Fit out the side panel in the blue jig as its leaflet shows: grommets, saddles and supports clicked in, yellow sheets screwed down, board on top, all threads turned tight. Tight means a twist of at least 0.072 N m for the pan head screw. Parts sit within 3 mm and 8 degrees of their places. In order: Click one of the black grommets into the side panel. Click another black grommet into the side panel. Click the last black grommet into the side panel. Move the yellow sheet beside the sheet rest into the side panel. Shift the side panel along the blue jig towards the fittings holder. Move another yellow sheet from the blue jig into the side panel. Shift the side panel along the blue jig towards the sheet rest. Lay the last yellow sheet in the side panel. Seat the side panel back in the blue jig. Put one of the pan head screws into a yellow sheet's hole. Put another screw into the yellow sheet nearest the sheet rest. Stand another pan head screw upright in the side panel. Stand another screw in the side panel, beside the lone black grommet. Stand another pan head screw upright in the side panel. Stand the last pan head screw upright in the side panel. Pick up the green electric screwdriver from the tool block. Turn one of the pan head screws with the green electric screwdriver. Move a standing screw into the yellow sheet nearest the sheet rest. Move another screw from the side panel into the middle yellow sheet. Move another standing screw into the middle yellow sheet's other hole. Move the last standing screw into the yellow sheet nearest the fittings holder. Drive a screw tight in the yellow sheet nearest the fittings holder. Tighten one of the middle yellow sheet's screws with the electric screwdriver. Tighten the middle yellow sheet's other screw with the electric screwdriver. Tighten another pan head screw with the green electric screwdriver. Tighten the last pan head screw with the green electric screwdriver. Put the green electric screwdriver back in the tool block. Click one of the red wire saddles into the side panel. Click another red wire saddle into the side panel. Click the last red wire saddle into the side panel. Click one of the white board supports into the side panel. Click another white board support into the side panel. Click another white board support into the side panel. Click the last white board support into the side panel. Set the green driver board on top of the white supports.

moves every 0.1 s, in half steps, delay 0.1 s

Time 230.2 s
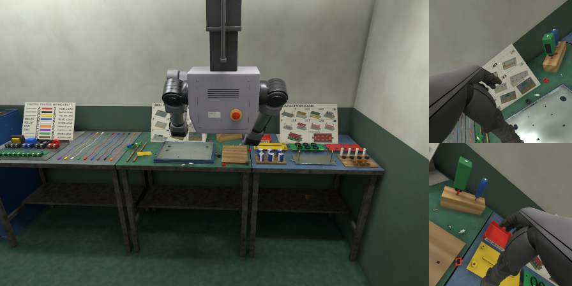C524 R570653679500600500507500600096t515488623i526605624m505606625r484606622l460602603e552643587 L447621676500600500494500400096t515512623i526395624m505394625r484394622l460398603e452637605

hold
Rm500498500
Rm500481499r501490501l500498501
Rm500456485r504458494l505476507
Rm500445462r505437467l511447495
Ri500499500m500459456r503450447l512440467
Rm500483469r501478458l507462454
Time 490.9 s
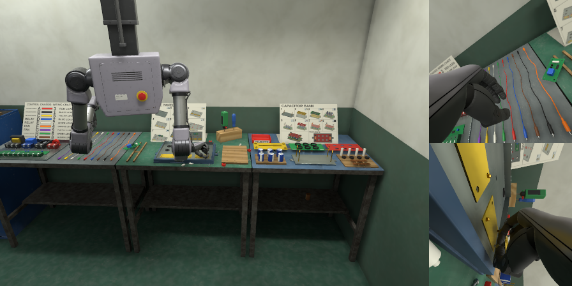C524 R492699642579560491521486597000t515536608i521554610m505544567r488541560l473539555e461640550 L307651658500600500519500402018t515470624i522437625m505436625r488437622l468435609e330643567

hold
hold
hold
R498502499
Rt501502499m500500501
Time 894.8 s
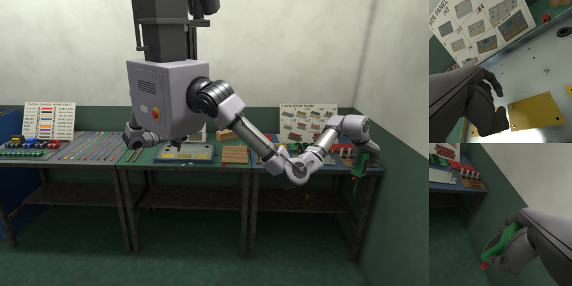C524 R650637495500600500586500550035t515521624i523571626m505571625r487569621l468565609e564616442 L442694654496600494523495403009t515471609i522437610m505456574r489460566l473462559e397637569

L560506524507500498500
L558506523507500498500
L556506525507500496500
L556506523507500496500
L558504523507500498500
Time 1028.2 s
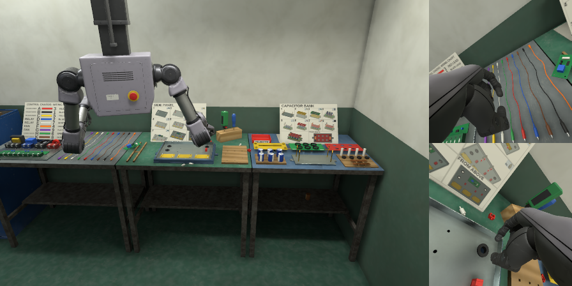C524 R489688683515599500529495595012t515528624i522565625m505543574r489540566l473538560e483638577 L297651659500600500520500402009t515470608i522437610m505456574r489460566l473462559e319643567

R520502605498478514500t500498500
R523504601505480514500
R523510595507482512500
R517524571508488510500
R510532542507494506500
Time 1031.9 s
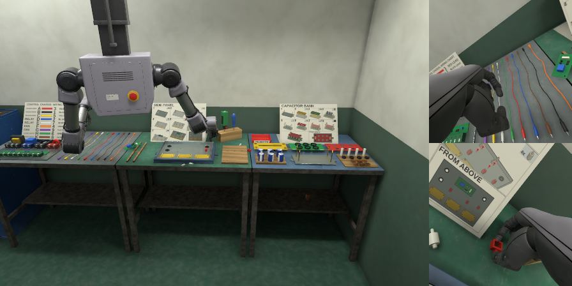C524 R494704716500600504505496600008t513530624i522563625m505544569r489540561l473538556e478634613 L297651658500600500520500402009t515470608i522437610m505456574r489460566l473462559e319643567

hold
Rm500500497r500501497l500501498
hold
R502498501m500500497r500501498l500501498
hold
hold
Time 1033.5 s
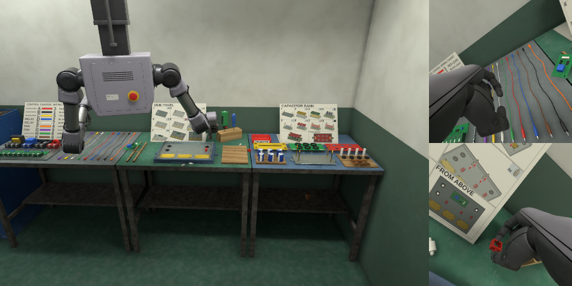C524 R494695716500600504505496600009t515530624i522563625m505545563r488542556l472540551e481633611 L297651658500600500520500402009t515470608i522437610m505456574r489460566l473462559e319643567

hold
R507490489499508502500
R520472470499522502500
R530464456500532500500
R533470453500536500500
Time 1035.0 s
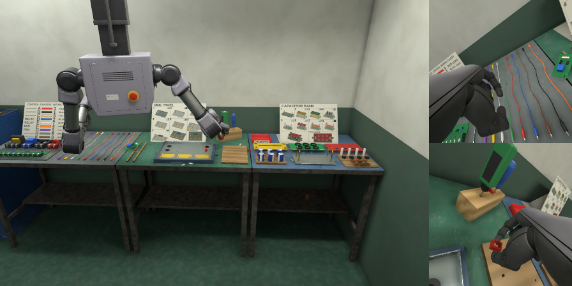C524 R515685686502600504576496565009t515530624i522563625m505545563r488542556l472540551e497630586 L297651658500600500520500402009t515470608i522437610m505456574r489460566l473462559e319643567

R531508454500536500500
R533512453498536499500
R531514454498534499500
R530516456500534500500
R531524454500536500500
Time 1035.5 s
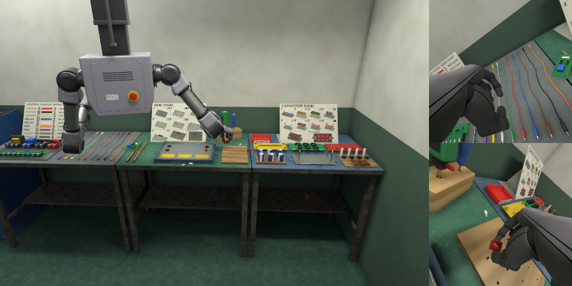C524 R522687675503600503592496539009t515530624i522563625m505545563r488542556l472540551e500628582 L297651658500600500520500402009t515470608i522437610m505456574r489460566l473462559e319643567

R531534454498536499500t502514496i499486495r500501500l500500499
R524542465498528499500
R513542483500514500500
R503534495500504500500
R500524500
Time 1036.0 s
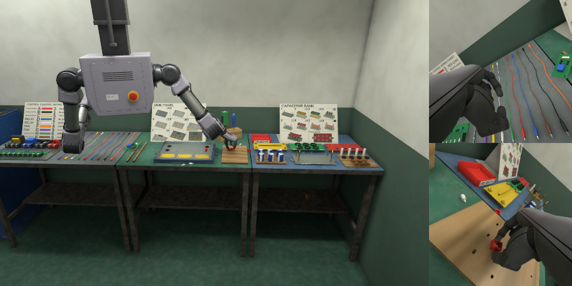C524 R529697665503600502599496513009t514530624i522563625m505545563r488543556l472540550e498629580 L297651658500600500520500402009t515470608i522437610m505456574r489460566l473462559e319643567

R498514499
R500506500
hold
hold
hold
Rt502507498i499493498
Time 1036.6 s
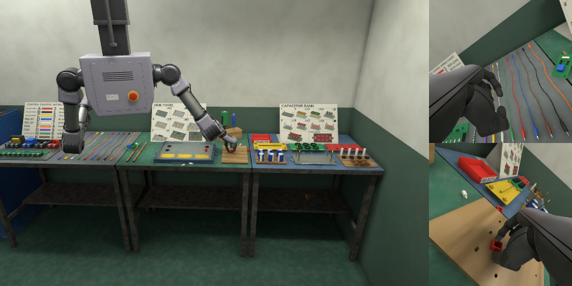C524 R529700665504600502599496513009t514530624i522563625m505545563r488543556l472540550e496631581 L297651658500600500520500402009t515470608i522437610m505456574r489460566l473462559e319643567

Rt500499500i500499500
Ri500501500
hold
Rt501500500i500501500
Rt500499500i500501500
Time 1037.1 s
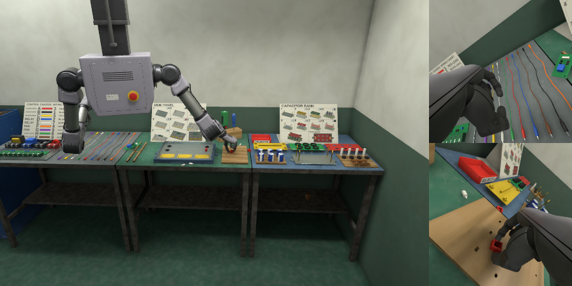C524 R529700665504600502599496513011t514528624i522565625m505545563r488543556l472540550e496631581 L297651658500600500520500402009t515470608i522437610m505456574r489460566l473462559e319643567

Rt500496500i500504500
Rt500496500
Ri500502500
Rt500499500
R500492500
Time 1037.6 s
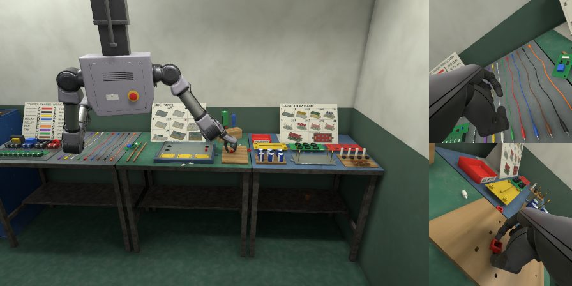C524 R529700665504600502599496513017t514524624i522568625m505545563r488543556l472540550e496631581 L297651658500600500520500402009t515470608i522437610m505456574r489460566l473462559e319643567

R498478499501502498500
R501470498i500501500m500499504r500498504l500499504
R501470498t501499500m500499507r500499505l501498505
R502478501501494504500m500498507r500499505l501498506
R504486499504482509500m500500506r500499505l500499505
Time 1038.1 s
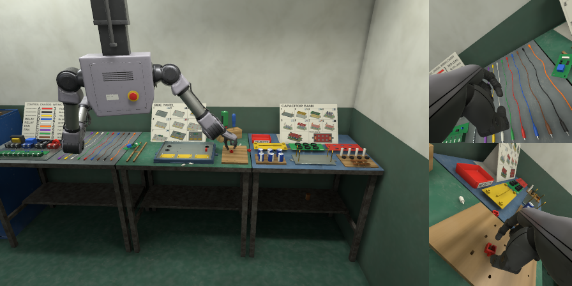C524 R529694664504600502599496513017t514524624i522569625m505543568r488542560l473538555e499629580 L297651658500600500520500402009t515470608i522437610m505456574r489460566l473462559e319643567

R505492497507472512500m500500504r500499504
R507496498509470515500m500501503r500499504l500500502
R507496498508468517500r500499502
R509496498508468517500l500500501
R511498499508468517500
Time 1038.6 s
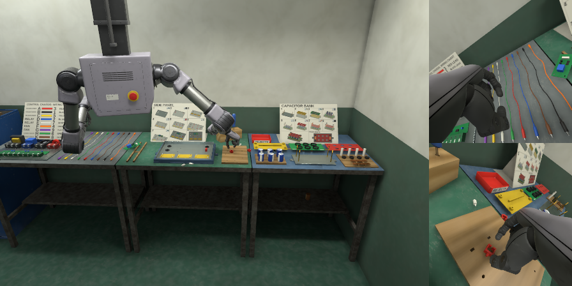C524 R530692664490599508592506538018t515523624i522569625m505544574r489540566l473538559e513616573 L297651658500600500520500402009t515470608i522437610m505456574r489460566l473462559e319643567

R511502499509468515500
R511502499509468515500
R509502498508468517500
R510502501508468517500
R508502500508470517500
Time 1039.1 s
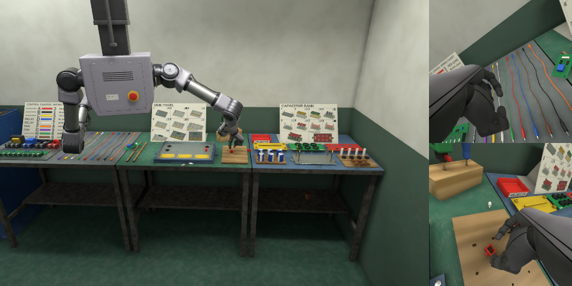C524 R532693664473596509575515565018t515523624i522569625m505544574r489540566l473538560e523601573 L297651658500600500520500402009t515470608i522437610m505456574r489460566l473462559e319643567

R509502498509470515500
R511502499509470515500
R510502501509472515500
R506500502508478510500
R506502500504482507500
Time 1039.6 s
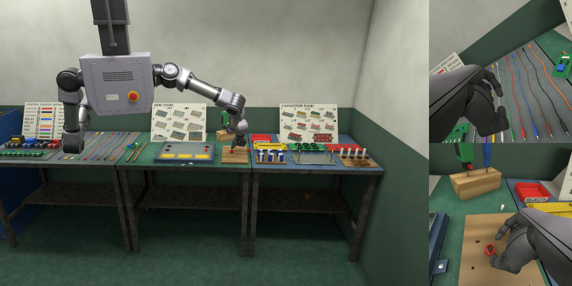C524 R534693664458590508552517584018t515523624i522569625m505544574r489540566l473538560e527594577 L297651658500600500520500402009t515470608i522437610m505456574r489460566l473462559e319643567

R507504498502484507500
R506502500502482509500
R504502499504478509500
R503500503507474512500
R503500503507470514500
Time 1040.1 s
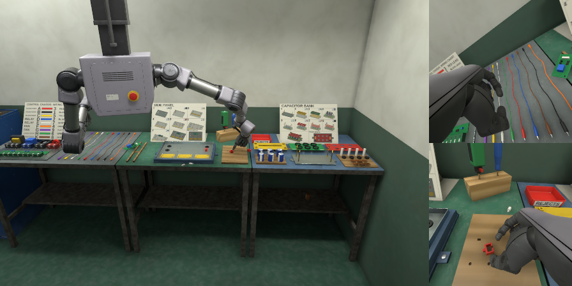C524 R535694664451587504537517591018t515523624i522569625m505544574r489540566l473538560e528592584 L297651658500600500520500402009t515470608i522437610m505456574r489460566l473462559e319643567

R506500502509468515500
R508502502509468515500
R504504501507472514500
R498502499504482509500
R497502497
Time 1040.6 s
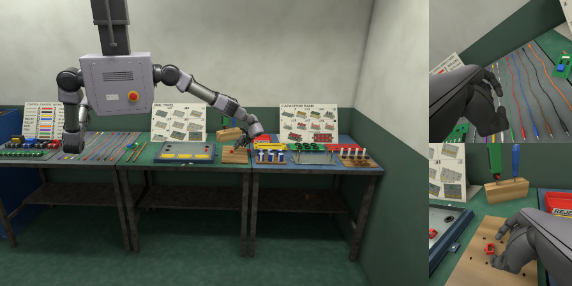C524 R536694664439579495507511599018t515523624i522569625m505544574r489540566l473538560e520605597 L297651658500600500520500402009t515470608i522437610m505456574r489460566l473462559e319643567

hold
hold
hold
R499500502i500501500
R490504508501492490500
R478508515503484482500
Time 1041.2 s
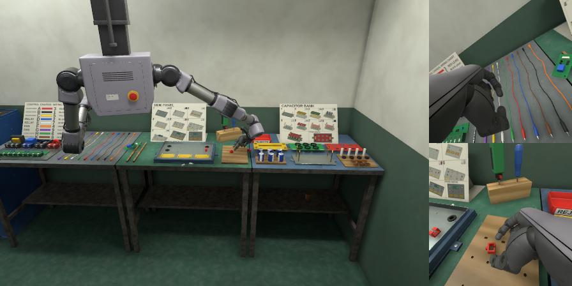C524 R536694664439579494505512599018t515523624i522569625m505544574r489540566l473538560e519606599 L297651658500600500520500402009t515470608i522437610m505456574r489460566l473462559e319643567

R476514512504484485500
R483520510503490490500
R493524504501496496500
R499526502
R500518500
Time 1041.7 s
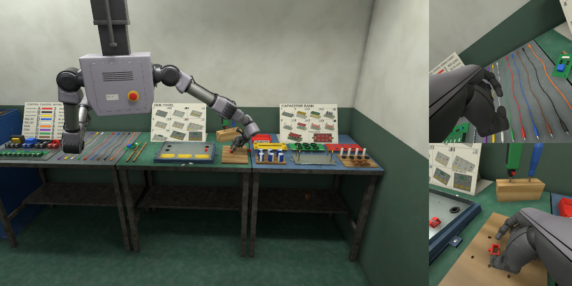C524 R532698666449585489496510599018t515523624i523570625m505544574r489540566l473538560e517608598 L297651658500600500520500402009t515470608i522437610m505456574r489460566l473462559e319643567

hold
hold
Rt500501500i500499500
Rt500504500i500496500
hold
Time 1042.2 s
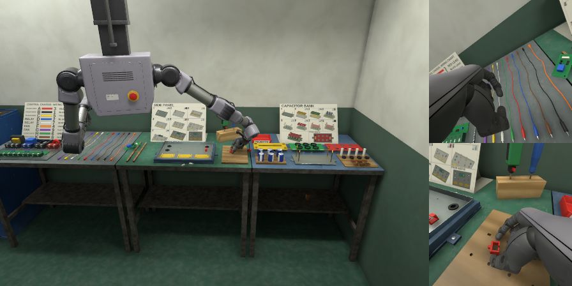C524 R532701666449585490496510599018t515524624i523570625m505544574r489540566l473538560e515610600 L297651658500600500520500402009t515470608i522437610m505456574r489460566l473462559e319643567

Rt500504500i500496500
Rt500503500i500496500
Rt500503500i500496500
Rt500503500i500495500
Rt500501500i500499500
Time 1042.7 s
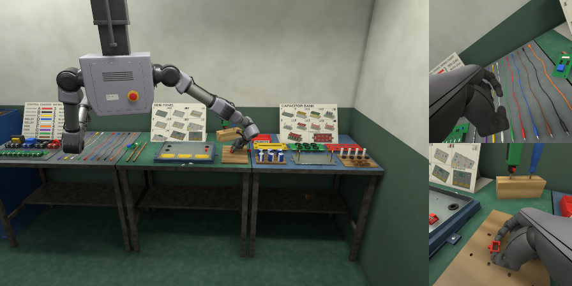C524 R532701666449585490496510599009t515529624i522563626m505544574r489540566l473538560e515610600 L297651658500600500520500402009t515470608i522437610m505456574r489460566l473462559e319643567

Rt501506499i500493498m500500499l500500499
Rt501513496i499487495m500500497r500500497l500500497
Rt502519494i499481493
Rm500500497r500500497
Rt503519494i498481493m500500497r500500497l500500498
Rm500500497l500500498
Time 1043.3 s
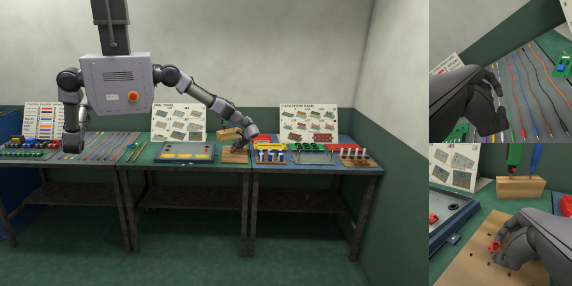C524 R532701666449585490496510599007t514531624i522561625m505544571r489540563l473538557e515610600 L297651658500600500520500402009t515470608i522437610m505456574r489460566l473462559e319643567

Rt504519494m500500497r500500497l500500498
R500500500m500500497r500501497l500500498
R500492500
R502480501m500500497r500501498l500501498
R504468499
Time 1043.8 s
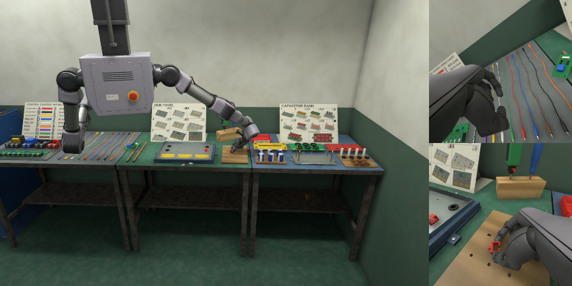C524 R532700666449585490496510599007t513531624i522561625m505544566r488541558l473538554e516609599 L297651658500600500520500402009t515470608i522437610m505456574r489460566l473462559e319643567

R502460501m500501498r500501498l500501498
R498472499
hold
Rt505519494m500500499r500501499l500501499
hold
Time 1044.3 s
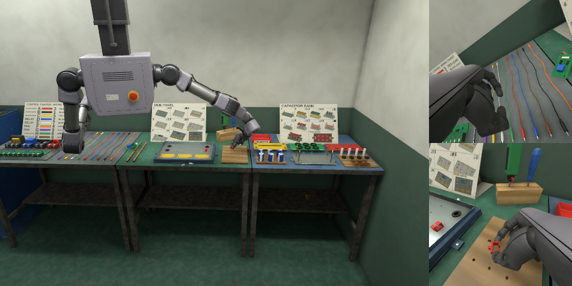C524 R532693666449586489496510599007t513531624i522561625m505545563r488542556l473539551e521603594 L297651658500600500520500402009t515470608i522437610m505456574r489460566l473462559e319643567

R498498499498498499500
R483492502487494495500
R466484503476488488500
R457482505474484483500
R453486504472484480500
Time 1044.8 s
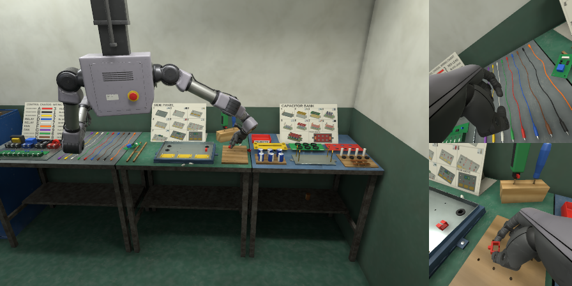C524 R528691666454586479492519598007t514531624i522561625m505545563r488543555l472540551e523601593 L297651658500600500520500402009t515470608i522437610m505456574r489460566l473462559e319643567

R451490504475486479500
R448490503477486477500
R446490502480486474500
R446490500485488471500
R444492500490488468500
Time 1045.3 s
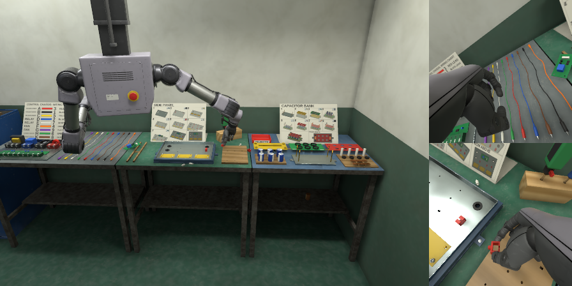C524 R515688666477586454485544589007t514531624i522561625m505545563r488543555l472540551e520605592 L297651658500600500520500402009t515470608i522437610m505456574r489460566l473462559e319643567

R444494500492488467500
R442494501497490464500
R442496499503492464500
R443498497507494465500
R445498496511496468500
